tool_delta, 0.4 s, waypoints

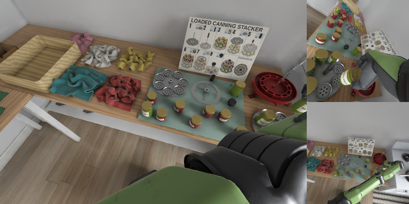R 659 476 326, 13 99 8, -75 5 66, 42, tips 15 17 124, 24 74 125, 7 74 125, -10 43 56. Base. Head -25 57. Camera 673, 0 84 54, 100 0 0

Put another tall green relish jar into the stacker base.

R507504541500500506485t501519496i499491498m500491497r500500500 B500500500
